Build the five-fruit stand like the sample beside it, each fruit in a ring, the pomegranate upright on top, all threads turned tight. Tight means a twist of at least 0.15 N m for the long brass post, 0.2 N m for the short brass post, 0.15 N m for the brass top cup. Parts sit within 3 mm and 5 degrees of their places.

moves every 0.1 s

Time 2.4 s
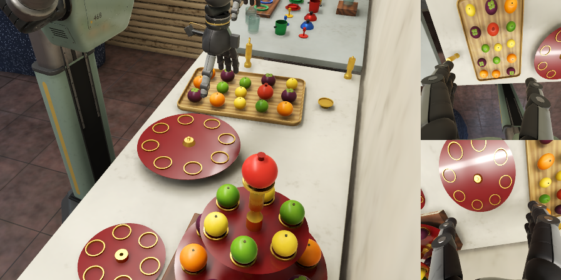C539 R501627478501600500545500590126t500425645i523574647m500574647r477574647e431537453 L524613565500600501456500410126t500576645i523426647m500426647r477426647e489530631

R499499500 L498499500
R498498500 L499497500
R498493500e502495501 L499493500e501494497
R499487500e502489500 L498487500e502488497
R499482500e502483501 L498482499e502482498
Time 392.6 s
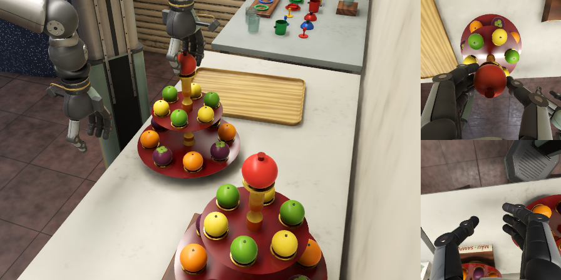C539 R423647435500600500537500593044t500469645i523529646m500530646r477529646e358539430 L479617476500600501455501411051t500534645i523471646m500465647r477471646e530513520

hold
hold
L500499501
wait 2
L500499502
L499499502
hold
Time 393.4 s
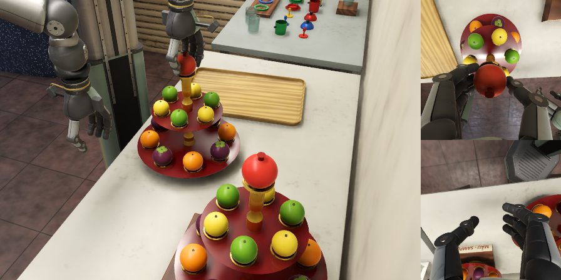C539 R423647435500600500537500593044t500469645i523529646m500530646r477529646e358539430 L479618476500600501455501411051t500534645i523471646m500465647r477471646e530513520

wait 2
L501500502t500495499m500507499
Lt500498500m500502500
L500499502t500501500i500499500m500499500
Lr500499500
Lt500501500i500498500m500499500r500498500
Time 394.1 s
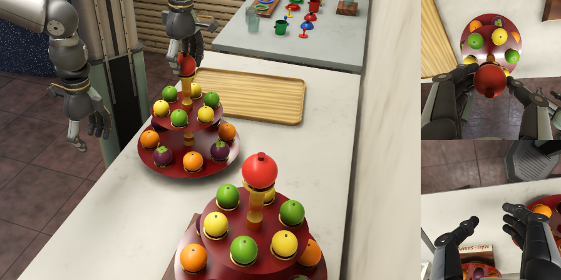C539 R423647435500600500537500593044t500469645i523529646m500530646r477529646e358539430 L479618476500600501455501411053t500535645i523470646m500464647r477471646e530513520

Lt500501500m500499500
Lt500503500i500496500m500497500r500496500
Lt500508500i500491500m500494500r500491500
Lt500509500i500490500m500493499r500489500
Lt500506500m500496499
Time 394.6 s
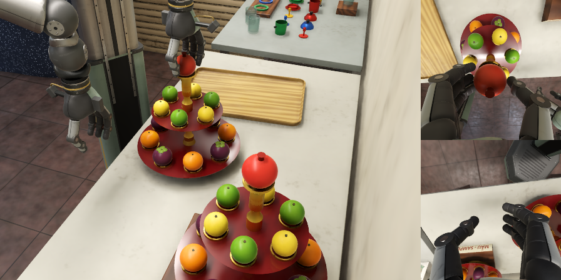C539 R423647435500600500537500593044t500469645i523529646m500530646r477529646e358539430 L479618476500600501455501411064t500541645i523463646m500459647r477463646e530513520

Lm500499499
Lm500501500
hold
hold
L500486502
L501472502
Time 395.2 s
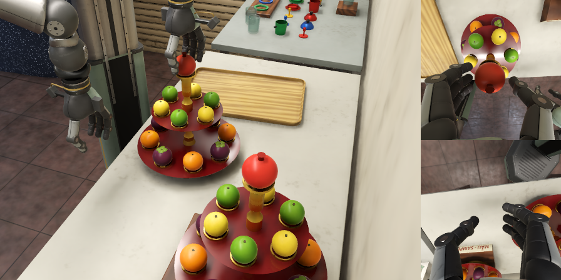C539 R423647435500600500537500593044t500469645i523529646m500530646r477529646e358539430 L479615476500600501455501411068t500543645i523459646m500458647r477459646e530512520

L505466505
L510466509
L519476516
L528489522
L536501526
